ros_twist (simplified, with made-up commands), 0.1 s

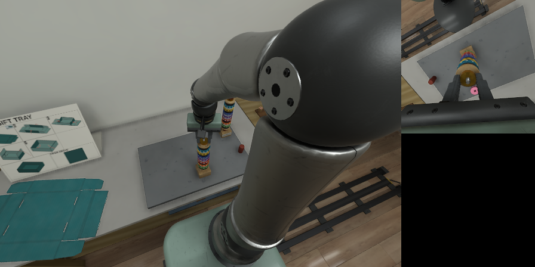R 358 -11 295, 0 -1 -100, 35 94 -1, 30. Base. Head -19 52. Camera 3 125 818, 58 -20 -79, -33 -94 0

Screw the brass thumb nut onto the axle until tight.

twist: {linear: {x: 0.000, y: 0.000, z: 0.000}, angular: {x: 0.00, y: 0.00, z: -1.65}}
gripper: {position: 0.018}
cmd_vel: {linear: {x: 0.000, y: 0.000}, angular: {z: 0.00}}
head: {pan: 0.00, tilt: 0.00}
